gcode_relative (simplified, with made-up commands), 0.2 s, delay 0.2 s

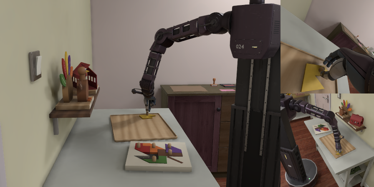R 75 -586 43, 0 0 -100, -86 -51 0, 19, tips 12 24 105, 20 55 106, 5 56 105, -8 34 55, -18 33 50. Base. Camera 1326 472 489, -73 -65 -21, -67 75 0

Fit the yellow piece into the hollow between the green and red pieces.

G91 G1 X-0.2 Y-0.1 Z-2.9 A0.2 B0.0 C0.0 S4.0
M100 (thumb) 0.0 1.7 0.0
M100 (index) 0.0 -1.5 0.0
M100 (middle) 0.0 -2.9 0.1
